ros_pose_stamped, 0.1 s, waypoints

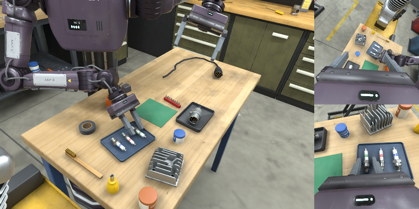R 375 185 23, 50 49 -71, 70 -71 0, 33. L 340 360 324, 54 -37 -76, -33 -92 21, 110. Base. Camera 968 176 588, -79 10 -60, 8 99 7
right_pose: {position: {x: 0.3746, y: 0.1847, z: 0.0228}, orientation: {x: -0.856, y: -0.349, z: -0.353, w: 0.145}}
right_gripper: {position: 0.0331}
left_pose: {position: {x: 0.3398, y: 0.3599, z: 0.3243}, orientation: {x: 0.929, y: -0.128, z: 0.311, w: 0.157}}
left_gripper: {position: 0.1100}
base: {forward: 0.0000, left: 0.0000, turn_left: 0.000}

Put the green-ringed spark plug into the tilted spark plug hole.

right_pose: {position: {x: 0.3745, y: 0.1837, z: 0.0223}, orientation: {x: -0.853, y: -0.351, z: -0.356, w: 0.149}}
right_gripper: {position: 0.0001}
left_pose: {position: {x: 0.3402, y: 0.3595, z: 0.3242}, orientation: {x: 0.929, y: -0.128, z: 0.312, w: 0.156}}
base: {forward: 0.0004, left: 0.0000, turn_left: 0.000}
